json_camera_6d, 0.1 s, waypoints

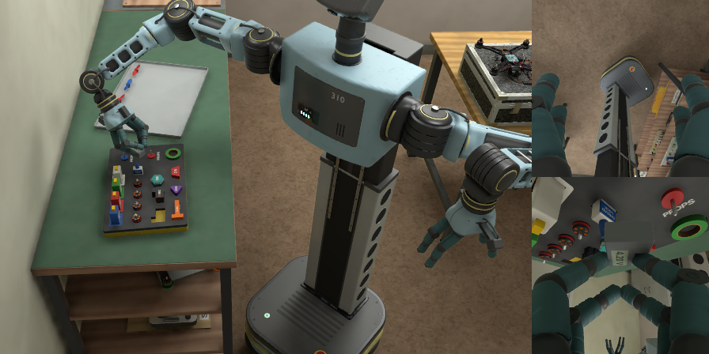R -362 -86 1626, 52 80 29, 54 -57 62, 19, tips 18 -17 130, 19 18 131, -19 7 127, -19 -6 126. L 378 144 1122, -3 72 70, -98 12 -17, 112, tips 19 66 131, 19 -66 131, -19 -66 131, -19 66 131. Base. Camera 2046, 3 -72 -70
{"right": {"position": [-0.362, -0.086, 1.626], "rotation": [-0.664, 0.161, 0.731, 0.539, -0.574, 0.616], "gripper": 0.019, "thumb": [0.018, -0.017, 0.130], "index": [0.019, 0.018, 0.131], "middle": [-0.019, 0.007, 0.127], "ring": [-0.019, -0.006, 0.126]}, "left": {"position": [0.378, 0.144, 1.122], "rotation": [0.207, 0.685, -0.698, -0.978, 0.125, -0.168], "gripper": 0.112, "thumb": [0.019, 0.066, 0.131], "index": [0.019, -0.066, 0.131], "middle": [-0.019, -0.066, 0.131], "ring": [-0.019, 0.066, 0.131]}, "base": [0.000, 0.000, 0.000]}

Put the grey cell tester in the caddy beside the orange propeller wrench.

{"right": {"position": [-0.346, -0.050, 1.590], "rotation": [-0.779, 0.501, 0.378, -0.101, -0.695, 0.712], "gripper": 0.005, "thumb": [0.018, -0.007, 0.127], "index": [0.019, 0.001, 0.125], "middle": [-0.019, 0.004, 0.125], "ring": [-0.019, -0.004, 0.125]}, "left": {"position": [0.378, 0.144, 1.122], "rotation": [0.207, 0.686, -0.697, -0.978, 0.124, -0.168], "gripper": 0.112, "thumb": [0.019, 0.066, 0.131], "index": [0.019, -0.066, 0.131], "middle": [-0.019, -0.066, 0.131], "ring": [-0.019, 0.066, 0.131]}, "base": [0.001, 0.001, 0.000]}
